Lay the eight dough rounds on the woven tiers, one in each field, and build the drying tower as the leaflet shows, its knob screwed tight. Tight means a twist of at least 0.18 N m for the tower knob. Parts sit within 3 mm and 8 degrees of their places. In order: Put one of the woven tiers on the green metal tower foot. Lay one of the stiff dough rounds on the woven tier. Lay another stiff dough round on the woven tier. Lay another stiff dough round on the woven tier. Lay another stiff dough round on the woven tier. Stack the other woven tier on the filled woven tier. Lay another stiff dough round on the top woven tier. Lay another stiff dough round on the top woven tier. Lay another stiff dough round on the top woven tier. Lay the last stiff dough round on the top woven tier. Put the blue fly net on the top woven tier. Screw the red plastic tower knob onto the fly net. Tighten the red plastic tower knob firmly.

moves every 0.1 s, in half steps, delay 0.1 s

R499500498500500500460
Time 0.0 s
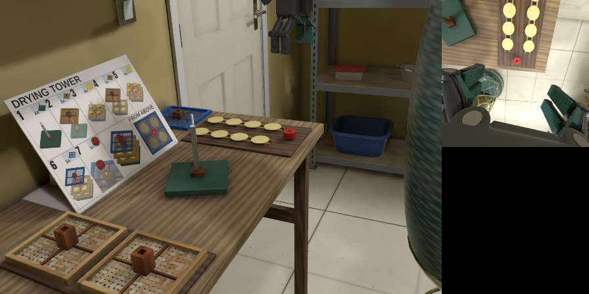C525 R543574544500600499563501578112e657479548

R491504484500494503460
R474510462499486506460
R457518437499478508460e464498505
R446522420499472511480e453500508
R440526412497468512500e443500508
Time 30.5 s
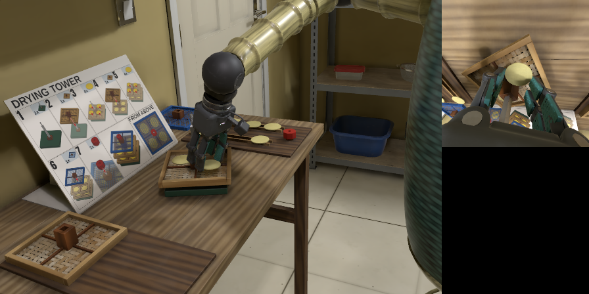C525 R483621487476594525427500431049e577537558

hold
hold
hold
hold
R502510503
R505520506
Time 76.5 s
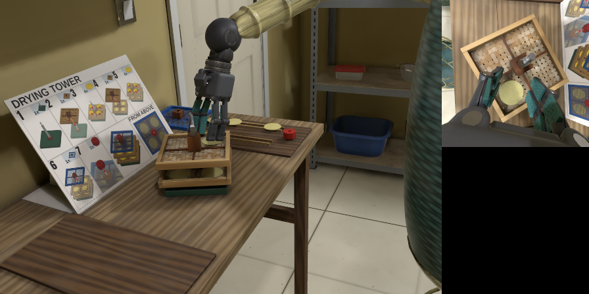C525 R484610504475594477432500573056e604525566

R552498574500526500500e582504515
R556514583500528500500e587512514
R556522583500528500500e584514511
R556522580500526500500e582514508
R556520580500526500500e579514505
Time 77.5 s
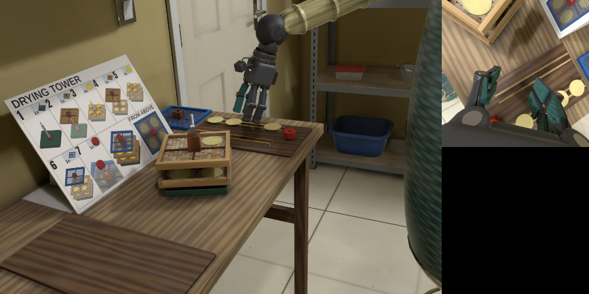C525 R512617545466594491473500596066e646531570

R553528575500526500500
R551532569502524499500e548520494
R535532549502518499500e535520496
R522532529502514499500
R507522512502508499500
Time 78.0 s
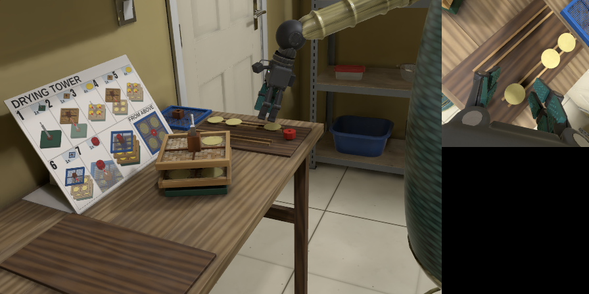C525 R525625563465594498496501600066e660536568

R500508503
R499502498
R500500497500500500500
hold
hold
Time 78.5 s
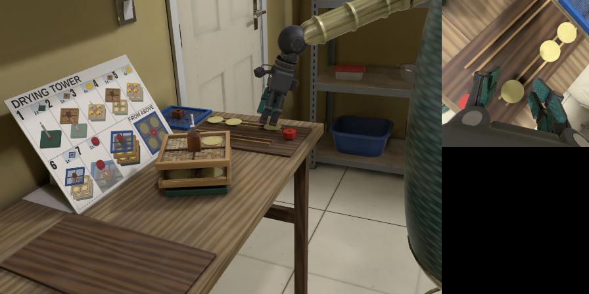C525 R526628565465594499499500600066e660537568

R498512501
R498522501502498499500
R498526501
R500520500
R500510497
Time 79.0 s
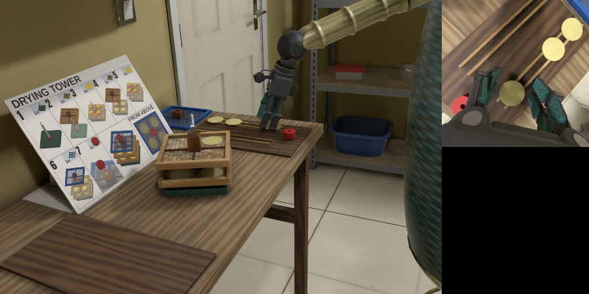C525 R526632566466594500498500600066e659537568

hold
hold
R500500500500500500483
hold
hold
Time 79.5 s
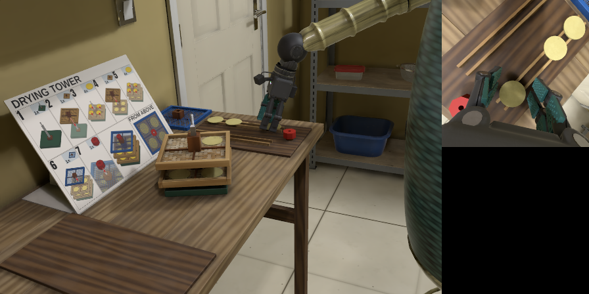C525 R526633566466594500498500600055e659538568

R499498498
hold
hold
hold
hold
R499482498
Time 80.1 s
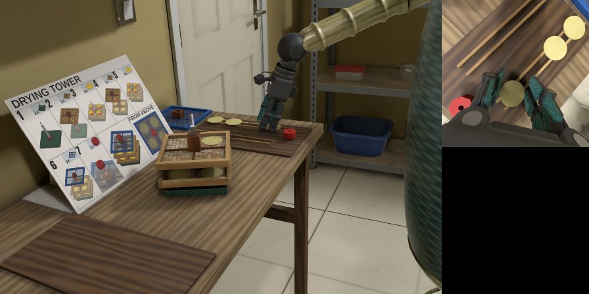C525 R526633566466594500498500600050e659538568

R498464494500502500500
R488450471500512500500e502488499
R477448444500520500500
R467454424500526500500
R463462415500528500500
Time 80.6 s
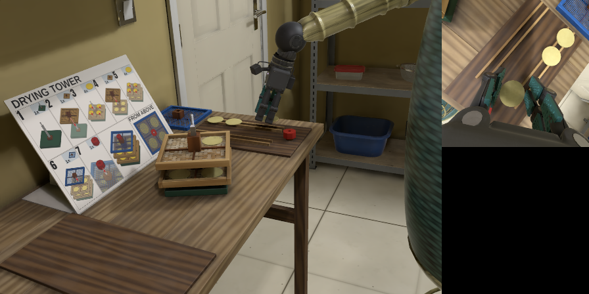C525 R523623558466594503509500600049e658535568

R462468411500528500500e441472505
R465470408500528500500e432476504
R464470407500528500500e424476503
R462470408498528501500e419472499
R461472406498528501500e412472497
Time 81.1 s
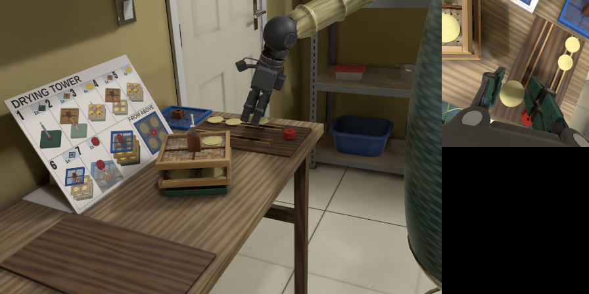C525 R514614534468594512534500594049e642527569

R464470407500528500500e407468493
R464470407500528500500e403464489
R464472407498526501500e400464481
R463472410498526501500e395470475
R462472411500528500500e392470472
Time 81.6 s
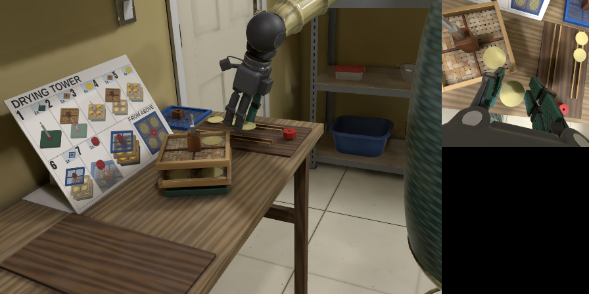C525 R504607509472594519557500582050e616518566

R453476412500528500500e385472465
R444482420500526500500e386478459
R431500440500516500500e394492460
R426516459e412506467
R444528480e441516479
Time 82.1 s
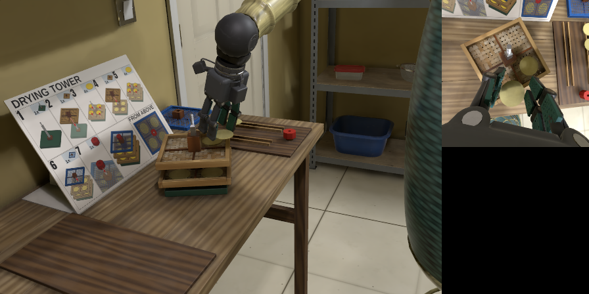C525 R489603489477594525573499568050e586512557

R468536492
R487526500
R497510500
R500504500
hold
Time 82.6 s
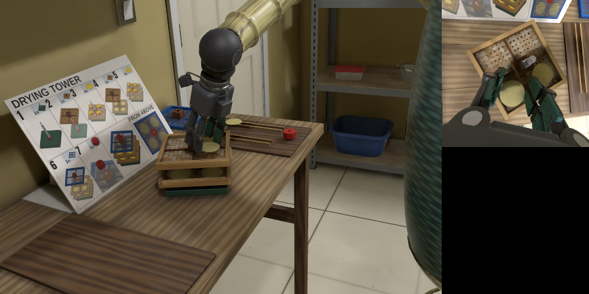C525 R483609487477594525573500569050e577516553

hold
hold
hold
R502510503
R504520505
R504522505
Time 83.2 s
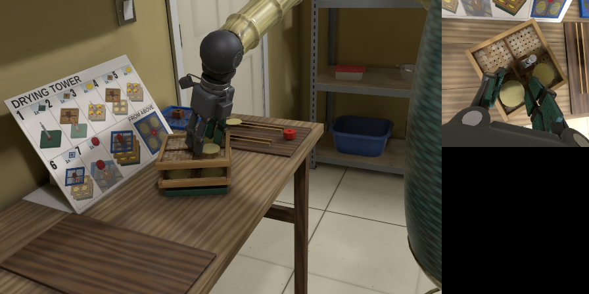C525 R483611488477594525573500569050e577516554

R501518502500500500507
R500510500
hold
hold
hold
R500500497
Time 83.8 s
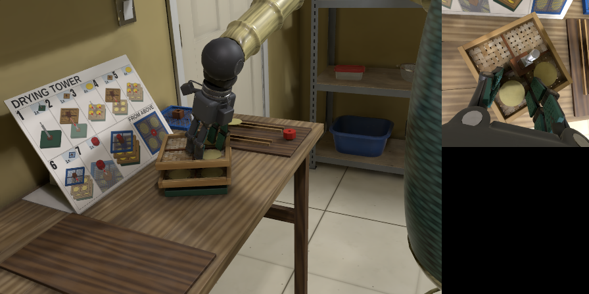C525 R484614489477594525573500569057e577518554

hold
hold
R500500500
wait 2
R500482500e508496504
R504464502e516486505
R529452505e537478512
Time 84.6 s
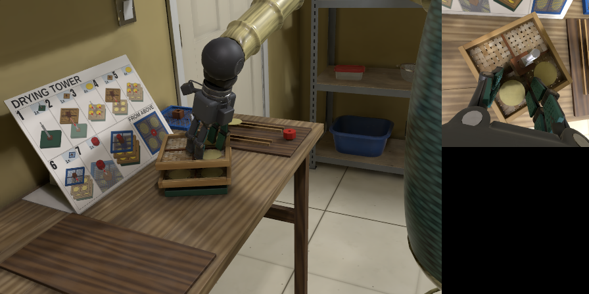C525 R484613488476594525573500569057e577518554

R557452515499500498510
R566472543495500496500
R560494572491500492500e599508537
R542512591486498485500e594524537
R524520600484496482500e575530528
